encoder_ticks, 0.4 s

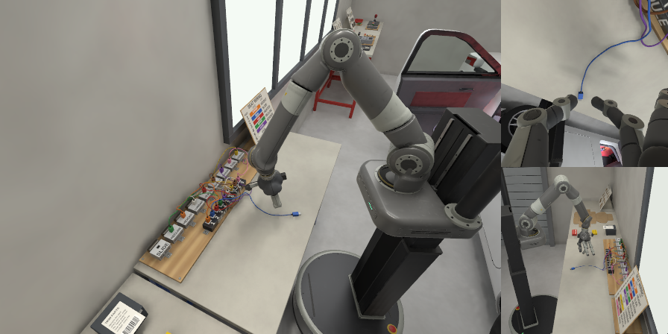R joints 27 41 25 119 152 -53 -58, 456 -95 148, -23 -19 -95, 21 -97 14, 24, tips 0 -25 176, 30 125 157, 0 22 178, -30 125 157. Torso joints 906. Base. Camera 528 639 951, 4 -76 -65, -100 -4 -1
2359,2509,2337,3398,3781,1447,1394,24,0,-25,176,30,125,157,0,22,178,-30,125,157,906,0,0,2048

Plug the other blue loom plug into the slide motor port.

2378,2664,2327,3335,3841,1231,1357,24,0,-25,176,30,125,157,0,22,178,-30,125,156,906,0,0,2048
